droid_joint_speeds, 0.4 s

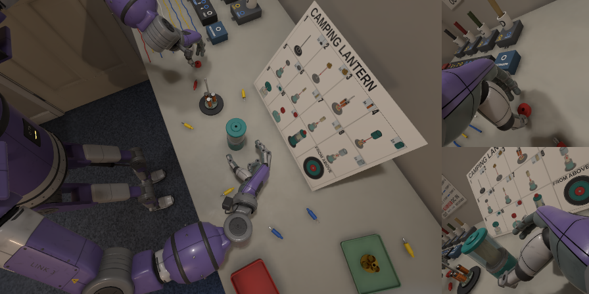R joints 43 44 -22 71 123 -50 -8, 547 -226 72, -2 94 -35, 100 2 0, 76, tips 15 1 125, 24 92 126, 6 92 126, -10 40 66. L joints 116 32 -124 101 52 -76 124, 535 180 45, 0 1 -100, -75 -66 -1, 36, tips 14 -21 125, 23 -74 126, 6 -69 124, -10 -41 66. Torso joints 468. Base. Camera 457 -393 681, 5 32 -94, 93 -37 -8

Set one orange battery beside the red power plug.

[0.00, 0.00, 0.00, 0.00, 0.00, 0.00, 0.00, 0.20, 0.000, 0.000, 0.000, 0.000, 0.000, 0.000, 0.000, 0.000, 0.000, 0.000, 0.000, 0.000, 0.00, 0.00, 0.00, 0.00, 0.00, 0.00, 0.00, 0.25, 0.000, 0.063, -0.006, -0.016, -0.057, -0.008, 0.002, 0.043, -0.101, 0.000, 0.000, 0.000, 0.000, 0.000, 0.000, 0.000]
